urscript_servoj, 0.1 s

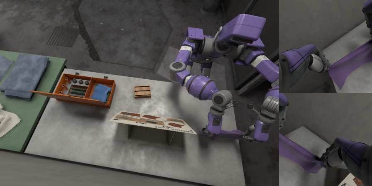R joints 135 23 -75 72 -115 85 -134, 683 -76 151, 0 0 -100, 100 3 0, 0, tips 15 38 124, 24 47 125, 6 49 125, -10 43 56. L joints 136 29 -78 76 67 -84 47, 678 123 150, 0 0 -100, -100 -3 0, 0, tips 15 -40 125, 24 -50 125, 6 -47 125, -10 -43 56. Torso joints 274. Base. Camera 933 -424 955, -46 -7 -89, -17 98 1
servoj([2.3504, 0.3932, -1.3042, 1.2580, -2.0076, 1.4761, -2.3389]) # right
rq_move(255) # right
set_thumb([0.015, 0.038, 0.124]) # right
set_index([0.024, 0.047, 0.125]) # right
set_middle([0.006, 0.049, 0.125]) # right
set_ring([-0.010, 0.043, 0.056]) # right
servoj([2.3783, 0.5107, -1.3553, 1.3297, 1.1759, -1.4659, 0.8197]) # left
rq_move(255) # left
set_thumb([0.015, -0.040, 0.125]) # left
set_index([0.024, -0.050, 0.125]) # left
set_middle([0.006, -0.047, 0.125]) # left
set_ring([-0.010, -0.043, 0.056]) # left
set_torso([0.274])
set_base([0.000, 0.000, 0.0000])

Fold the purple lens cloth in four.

servoj([2.3389, 0.4038, -1.3089, 1.2804, -2.0168, 1.4705, -2.3268]) # right
set_thumb([0.019, 0.072, 0.107]) # right
set_index([0.017, 0.031, 0.116]) # right
set_middle([0.004, 0.033, 0.115]) # right
set_ring([-0.010, 0.043, 0.055]) # right
servoj([2.3830, 0.5253, -1.3869, 1.3558, 1.1821, -1.4435, 0.8408]) # left
set_thumb([0.020, -0.076, 0.106]) # left
set_index([0.019, -0.033, 0.117]) # left
set_middle([0.003, -0.031, 0.115]) # left
set_ring([-0.010, -0.042, 0.056]) # left
set_torso([0.275])
set_base([0.000, 0.000, 0.0001])
